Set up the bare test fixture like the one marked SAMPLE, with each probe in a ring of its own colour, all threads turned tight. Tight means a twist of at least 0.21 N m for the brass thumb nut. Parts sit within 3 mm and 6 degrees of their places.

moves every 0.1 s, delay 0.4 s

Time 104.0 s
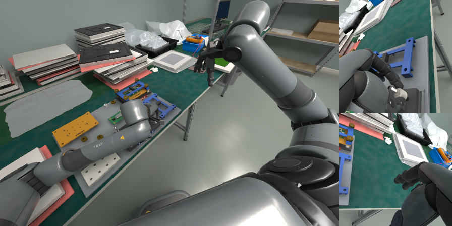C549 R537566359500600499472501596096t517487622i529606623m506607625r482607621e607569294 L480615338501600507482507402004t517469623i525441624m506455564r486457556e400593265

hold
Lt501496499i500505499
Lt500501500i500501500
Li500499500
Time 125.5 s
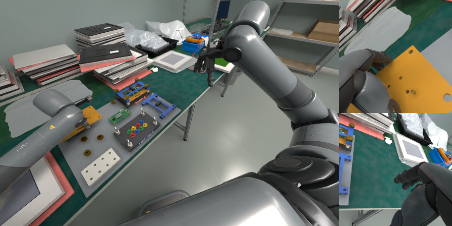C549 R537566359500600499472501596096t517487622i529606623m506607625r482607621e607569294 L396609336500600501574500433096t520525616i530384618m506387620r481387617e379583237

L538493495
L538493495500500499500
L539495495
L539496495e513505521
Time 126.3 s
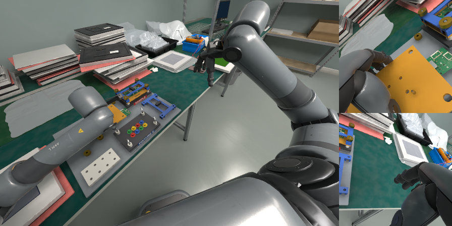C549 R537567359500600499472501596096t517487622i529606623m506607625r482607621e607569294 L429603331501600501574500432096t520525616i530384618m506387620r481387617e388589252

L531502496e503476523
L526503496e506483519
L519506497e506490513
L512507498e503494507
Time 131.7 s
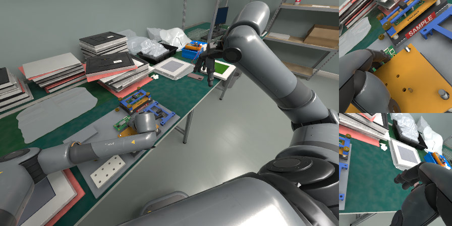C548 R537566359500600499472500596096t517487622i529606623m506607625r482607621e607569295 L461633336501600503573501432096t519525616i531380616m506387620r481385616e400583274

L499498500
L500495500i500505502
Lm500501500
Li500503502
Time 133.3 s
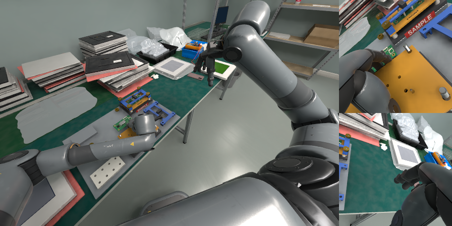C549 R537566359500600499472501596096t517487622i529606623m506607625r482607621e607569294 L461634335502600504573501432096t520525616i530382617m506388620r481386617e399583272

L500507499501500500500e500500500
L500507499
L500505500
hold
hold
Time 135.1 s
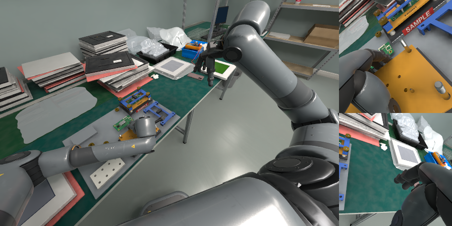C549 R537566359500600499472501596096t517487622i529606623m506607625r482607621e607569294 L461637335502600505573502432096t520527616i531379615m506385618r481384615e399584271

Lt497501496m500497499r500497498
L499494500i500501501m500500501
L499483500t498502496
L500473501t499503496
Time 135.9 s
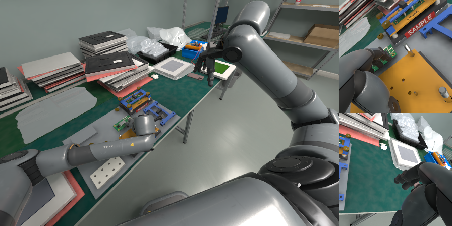C549 R537566359500600499472501596096t517487622i529606623m506607625r482607621e607569294 L461631335502600505573502432096t517530611i531375611m506374612r480374608e399582272

hold
hold
hold
Lt500499500i500501501
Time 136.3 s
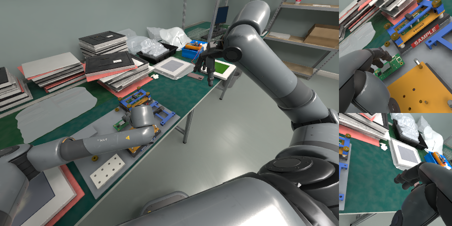C549 R537566359500600499472501596096t517487622i529606623m506607625r482607621e607568295 L461620335502600505573502432096t516532610i531375611m506374612r480374608e398578274

Lt500495504i499506505m500503503r501510505
Lt500489508i499512509m500509507r504545507
Lt500485510i498514510m500513510r507578481
Lt500486508i499511507m500515509r505570457
Lt500490504i499509504m500511506
Lt500495502
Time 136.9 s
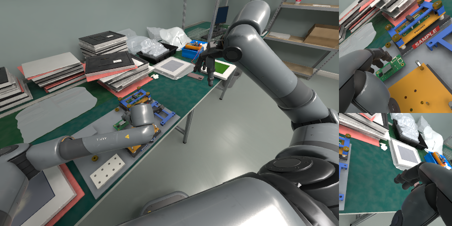C549 R537566359500600499472501596096t517487622i529606623m506607625r482607621e607568294 L461620335502600505573502432096t516530612i531378614m506376613r481381612e398578274

Lr500502493
Lr500500494
L499500501t500491502i499506502m500503501
L490502505t500488502i499513502m500509500
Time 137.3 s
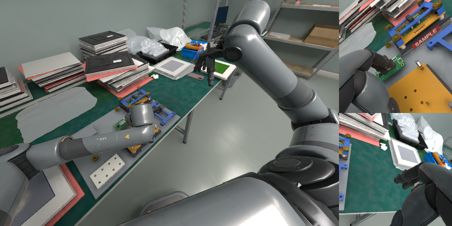C549 R537566359500600499472501596096t517487622i529606623m506607625r482607621e607568295 L461620335502600505573502432096t517514621i529393623m506392624r487459574e398578274

L479504511500499500500t500487501i498516501m500512500
L467507518499499500500t500490501i499512500m500512500
L458509523t500494500i499510499m500512500
L455510525498499501500i499512500m500512500e486490489
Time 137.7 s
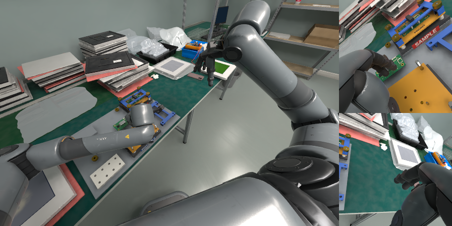C549 R537566359500600499472501596096t517487622i529606623m506607625r482607621e607568295 L461620335502600505573502431096t517510623i529397624m506394625r487460567e397578273

L455511525498499501500t500498498i499512500m500512500e489490492
L459512523498499502500t500492499i499505500m500512500e492493494
L464514520t500489500i500505500m500507500e496497497
L474515514499499501500t500488500m500505500
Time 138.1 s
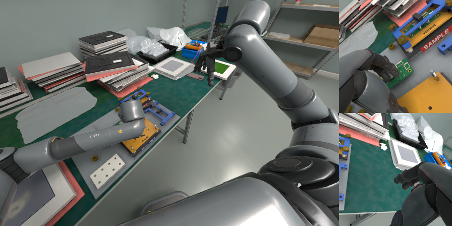C549 R537566359500600499472501596096t517487622i529606623m506607625r482607621e607568294 L446623344502600503574501432067t517496625i527415624m506410625r487460567e391575269

L486516507t500499500i500501500m500501500
L495511502t500496500i500504500m500505500r500500498
Li500501500m500502500r500500499
Lt500495500r500500501
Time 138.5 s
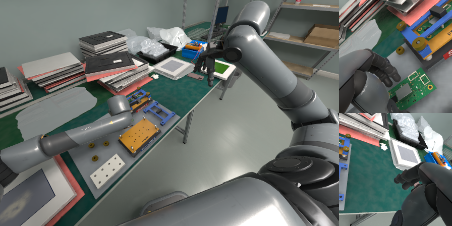C549 R537566359500600499472501596096t517487622i529606623m506607625r482607621e607569294 L429629353500600500575500433048t517488624i526424625m506423625r487460567e389573267

Li500501500m500501500r500500501
Lt500499500i500499500m500499500
L500505500t500499500
L500511500t500499500i500499500m500499500
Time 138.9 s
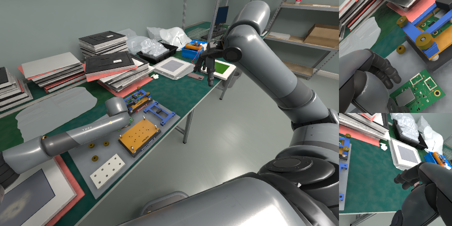C549 R537566359500600499472501596096t517487622i529606623m506607625r482607621e607569294 L427633354500600500575500434040t517483624i526427625m506426625r487460566e389574267

L500514499
L499512499
L500507500
hold
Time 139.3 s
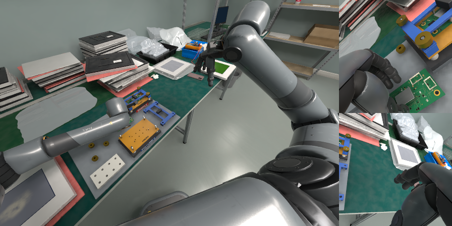C549 R537566359500600499472501596096t517487622i529606623m506607625r482607621e607569294 L427635354500600500575500434039t517481624i526426625m506426625r487460567e390575267

L500501500
hold
Lt500497500i500502500m500502500
Lt500495500i500505500m500505500
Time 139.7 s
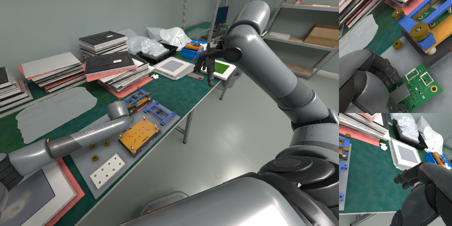C549 R537566359500600499472501596096t517487622i529606623m506607625r482607621e607569295 L427638354500600500575500434039t517481624i526426625m506426625r487460567e390577266

Lm500505500
Lt500494500i500505500m500505500
Lt500499500i500499500m500505500
Lm500505500
Lm500505500
Lt500495499i500502500m500501499
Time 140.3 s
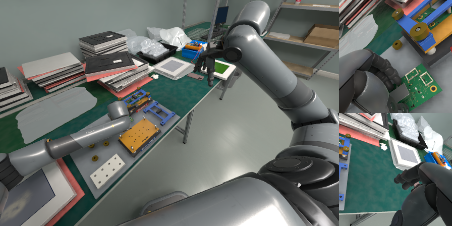C549 R537566359500600499472501596096t517487622i529606623m506607625r482607621e607569295 L427638354500600500575500434033t517479624i526430625m506430625r487460567e390577266

Lt501490498i500504499m500502498r500500498
Lt501486497i499506499m500504498r500500497
Lr500500497
Li500503500m500504499r500500497
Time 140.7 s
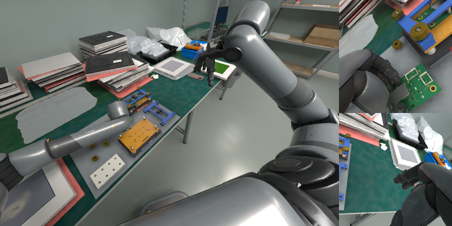C549 R537566359500600499472501596096t517487622i529606623m506607625r482607621e607569295 L427638354500600500575500434031t517480624i526429625m506435625r487460567e390577266

Li500503500r500500497
Lt500493499m500505499r500500497
Lr500500497
Lt502493499i500503499
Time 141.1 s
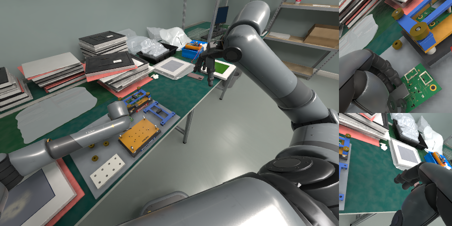C549 R537566359500600499472501596096t517487622i529606623m506607625r482607621e607569294 L427638354500600500575500434021t517472622i525434624m506435624r487460564e390577266

Lm500505498
Lt503493498
hold
hold
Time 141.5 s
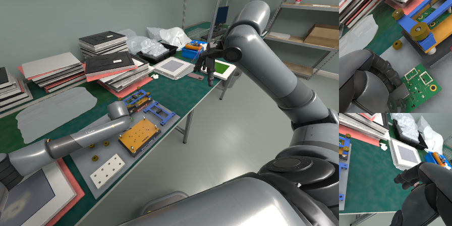C549 R537566359500600499472501596096t517487622i529606623m506607625r482607621e607569295 L427638354500600500575500434020t517472623i525435624m506436624r487460560e390577266

Lt500493499
hold
hold
hold
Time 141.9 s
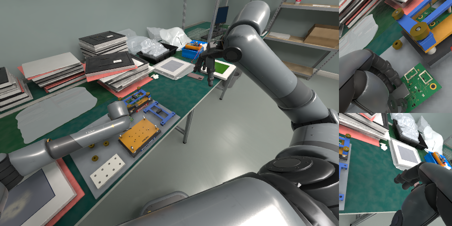C549 R537566359500600499472501596096t517487622i529606623m506607625r482607621e607569295 L427638354500600500575500434020t519472623i525435624m506436624r487460559e390577266

hold
L500497500
L500493500
L500486500
L500482500
L500487500
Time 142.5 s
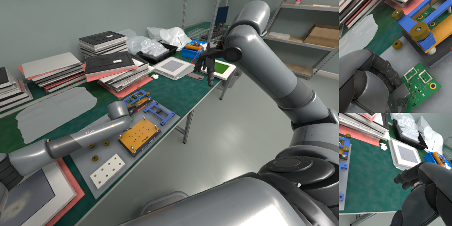C549 R537566359500600499472501596096t517487622i529606623m506607625r482607621e607569294 L427638354500600499575500434020t518472623i525435624m506436624r487460559e390577266

hold
hold
hold
L505493497
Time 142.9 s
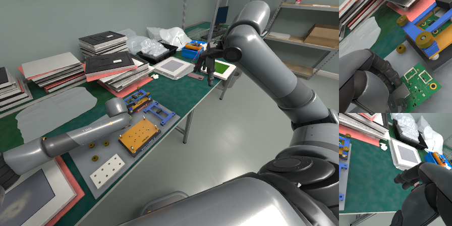C549 R537566359500600499472501596096t517487622i529606623m506607625r482607621e607569295 L427632354500600500575500434020t518472623i525435624m506436624r487460559e389575266

L511487492e499494502
L521484484e499495502
L528486477e501499502
L533488474
L535490474499500500500
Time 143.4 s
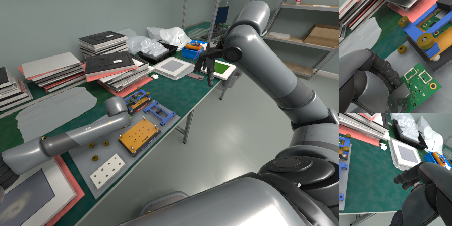C549 R537566359500600499472501596096t517487622i529606623m506607625r482607621e607569294 L428630353500600500575500434020t518472623i525435624m506436624r487460559e389574266

L535492473
L534494474
L531498476e510506508
L526502480
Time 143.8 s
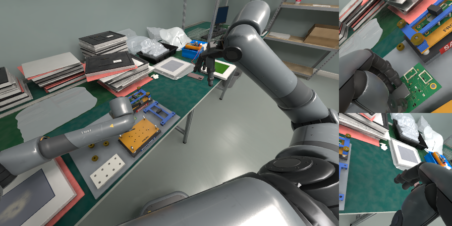C549 R537566359500600499472501596096t517487622i529606623m506607625r482607621e607569295 L440625343499600500575500434020t518472623i525435624m506437624r487460559e390575268

L516507487
L507510494
L502508498
hold
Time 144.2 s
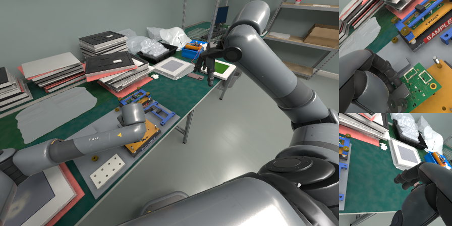C549 R537566359500600499472501596096t517487622i529606623m506607625r482607621e607569294 L454623333499600499575500434020t518472623i525435624m506437624r487460559e395578271

hold
hold
L498502501499505496500
L497504502498509494500
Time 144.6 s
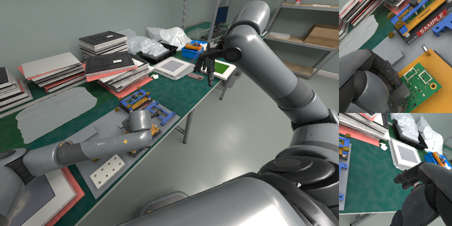C549 R537566359500600499472501596096t517487622i529606623m506607625r482607621e607569294 L457626330499600499575500434020t518472623i525435624m506437624r487460559e396580271

L498503501498507495500
L500503500
L500503500
L500503500
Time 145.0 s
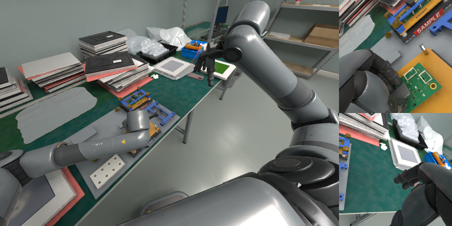C549 R537567359500600499472501596096t517487622i529606623m506607625r482607621e607569294 L456627330504600497570496429020t518472623i525435624m506437624r487460559e393579268

L500503500
L500504500
L500504500
L500503500
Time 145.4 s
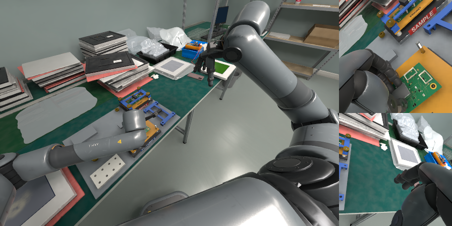C549 R537567359500600499472501596096t517487622i529606623m506607625r482607621e607569294 L456628331505600496568494427020t518472623i525435624m506437624r487460559e392579267

hold
hold
Lt500495499i500502500m500503499
Lt500498500i500501500m500501500
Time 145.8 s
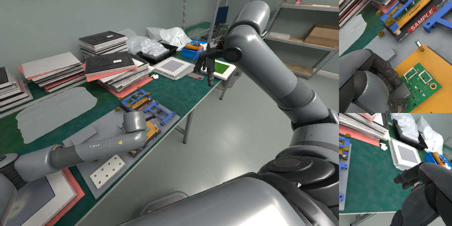C549 R537566359500600499472501596096t517487622i529606623m506607625r482607621e607569294 L457630331505600496568494427020t518472623i525435624m506437624r487460559e393580267

Lt500501500i500499500m500499500
Lt500501500i500498500
Lt500502500i500497500m500498500
Lt500502500i500497500m500497500
Lt500505500i501494500m500493500r500500501
Lt499505500i501492501r500500504
Li501492501m500495501r500500505
Li501493501r500500505
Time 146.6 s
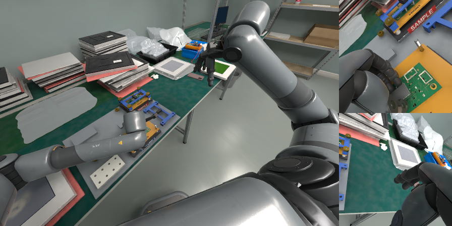C549 R537566359500600499472501596096t517487622i529606623m506607625r482607621e607569294 L457630331505600496568494427025t518474624i525432624m506434624r487460559e393580267

L500500500m500499500
L501493502i500496500m500499500r500500502
L502486505
L506482510i500502500r500500501
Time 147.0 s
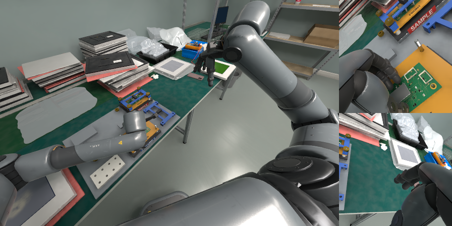C549 R537566359500600499472501596096t517487622i529606623m506607625r482607621e607569295 L457630331505600496568494427036t517479624i526425625m506428625r487460564e393580268

L508482513i500505500e508492514
L508485513
L506489510
L503494505
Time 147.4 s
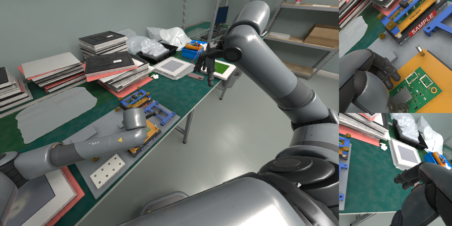C549 R537566359500600499472501596096t517487622i529606623m506607625r482607621e607569294 L458625333506600496568494427038t517479624i526422625m506427625r487460566e394579270

hold
L500500500
hold
L501499502
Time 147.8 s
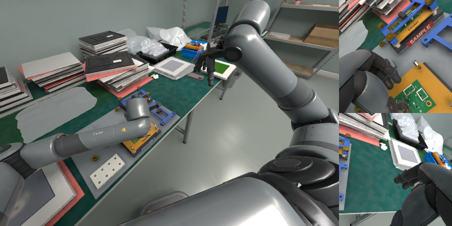C549 R537566359500600499472501596096t517487622i529606623m506607625r482607621e607568294 L460620337505600496568493427036t517480624i526426625m506427625r487460566e397576274

L505496509501499501500t500496499i500502499m500502499
L510493518t500499500i500502500m500501500
L517495530501498501500t500497500m500502500
L522500539501498502500t500494499i500503500m500503499r500500498
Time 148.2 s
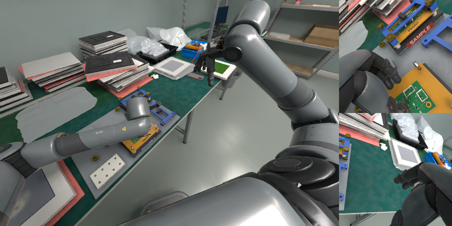C549 R537566359500600499472501596096t517487622i529606623m506607625r482607621e607568295 L461620337505600496568494427036t517480624i526426625m506427625r487460566e397576274

L525505543501497502500t500501500i500499500m500499500r500500501e539493527
L525507543501497502500i500499500m500499500r500500501
L524510542502498502500m500498501r500500501
L523514541502498502500
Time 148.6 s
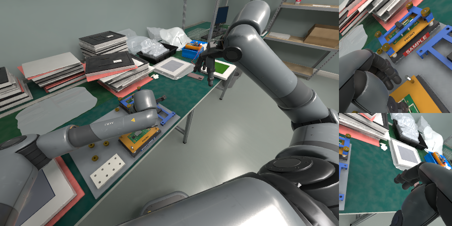C549 R537566359500600499472501596096t517487622i529606623m506607625r482607621e607568295 L467618349504600497570496429030t517476623i526429625m506429624r487460566e407575282

L520517537502498502500
L516520530501498501500
L510520519
L505517509
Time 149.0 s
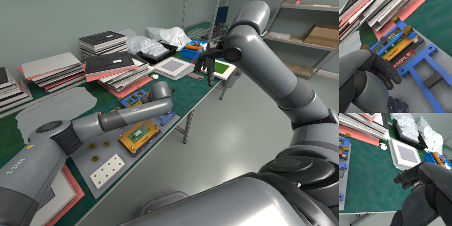C549 R537566359500600499472501596096t517487622i529606623m506607625r482607621e607569294 L478623367501600498573498432034t517478623i526428624m506428625r487460567e426573291

L501510503502500500500
L500504500
hold
hold
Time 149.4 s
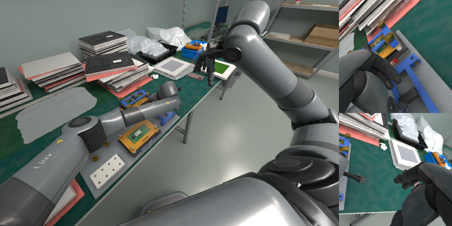C549 R537567359500600499472501596096t517487622i529606623m506607625r482607621e607569294 L483631376500600498574499433034t517478623i526428624m506428625r487460567e439574293

L499506500
L499513500
L499515500
L498512501
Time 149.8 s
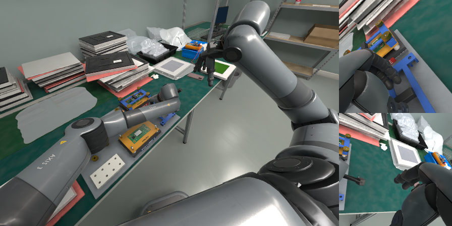C549 R537566359500600499472501596096t517487622i529606623m506607625r482607621e607569294 L483632376500600500575500433034t517478623i526428624m506428625r487460567e440574293

L499507500
hold
hold
hold
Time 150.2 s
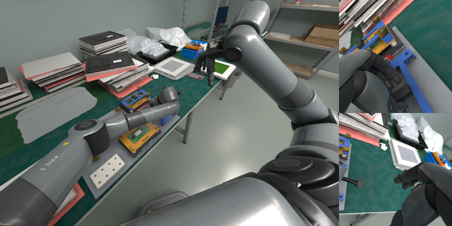C549 R537566359500600499472501596096t517487622i529606623m506607625r482607621e607569294 L482637377500600500575500433034t517478623i526428624m506428625r487460567e441576292

Lt500495500i500504500m500505500
hold
Li500504500m500505500
Lt500496500i500504500m500505500
Li500504500m500505500
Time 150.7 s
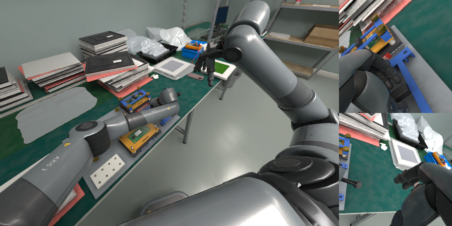C549 R537566359500600499472501596096t517487622i529606623m506607625r482607621e607569294 L482638376500600500575500433032t517478623i526429625m506429625r487460567e441577292

Lt500497500i500505500m500505500
Lt500497500i500505500m500505500
Lt500496500i500505500m500505500
Li500505500m500506500
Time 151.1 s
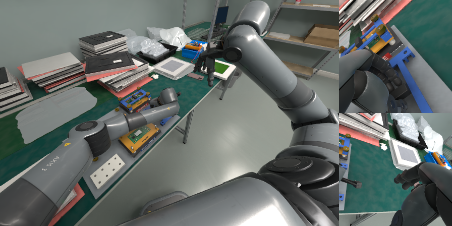C549 R537566359500600499472501596096t517487622i529606623m506607625r482607621e607569294 L482638376500600500575500433020t517472623i525434625m506436625r487460567e441577292

Lt500501500i500505500m500501499
Lt500496499i500502499m500503498
Lt501486496i500505498m500506497r500500498
Lt502477493i499508497m500510496r500500497
